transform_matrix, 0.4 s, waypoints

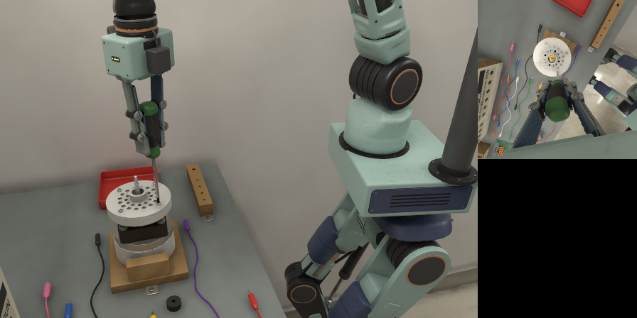R 491 141 296, 0 1 -100, -64 -77 -1, 26. Base. Camera 385 810 642, -6 -86 -51, -100 7 0
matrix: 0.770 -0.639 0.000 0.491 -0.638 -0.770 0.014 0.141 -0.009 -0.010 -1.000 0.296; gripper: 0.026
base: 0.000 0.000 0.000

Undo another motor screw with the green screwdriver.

matrix: 0.989 0.148 0.001 0.491 0.148 -0.989 0.006 0.142 0.002 -0.006 -1.000 0.293; gripper: 0.000
